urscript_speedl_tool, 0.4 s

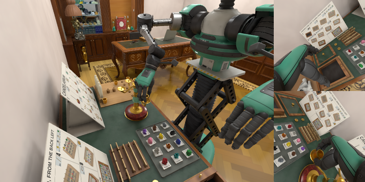R 46 385 553, 1 100 1, -58 1 -81, 26, tips 15 27 124, 23 68 125, 6 68 125, -10 43 56, -22 42 51. L 263 264 243, 0 100 -1, 91 0 40, 96, tips 15 12 123, 21 -106 124, 4 -106 125, -13 -107 122, -28 -104 102. Base. Camera 579, 0 53 85, 100 0 0

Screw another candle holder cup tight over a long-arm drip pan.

speedl(in_tool([-0.003, -0.002, -0.001, 0.01, -0.01, -1.43]), a=5) # right
rq_move(189) # right
set_thumb([0.000, 0.000, 0.000]) # right
set_index([0.000, 0.000, 0.000]) # right
set_middle([0.000, 0.000, 0.000]) # right
set_ring([0.000, 0.000, 0.000]) # right
set_little([0.000, 0.000, 0.000]) # right
speedl(in_tool([0.000, 0.000, 0.000, 0.00, 0.00, 0.00]), a=5) # left
rq_move(0) # left
set_thumb([0.000, 0.000, 0.000]) # left
set_index([0.000, 0.000, 0.000]) # left
set_middle([0.000, 0.000, 0.000]) # left
set_ring([0.000, 0.000, 0.000]) # left
set_little([0.000, 0.000, 0.000]) # left
set_base([0.000, 0.000, 0.000])
